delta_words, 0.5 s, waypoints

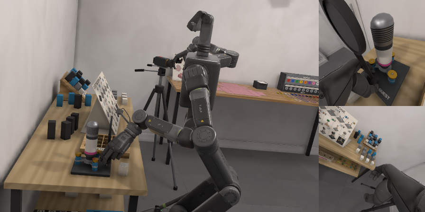R 195 378 2391, 0 100 0, -100 0 10, 47, tips 15 15 124, 24 78 125, 6 78 125, -10 40 66, -21 39 60. L -137 639 1335, -36 92 16, 40 0 92, 30, tips 15 -26 124, 24 -71 125, 6 -71 125, -10 -43 56, -22 -42 50. Base. Camera 690, 4 27 96, 99 -14 0

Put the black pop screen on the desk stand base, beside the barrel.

R right 0 tipaway 0 close 1t500500500i500500500m500500500r500500500l500500500 L left 1 down 10 away 1 tipnear 5 tipright 1 close 15t502477492i498512497m500514495r500500500l500500500
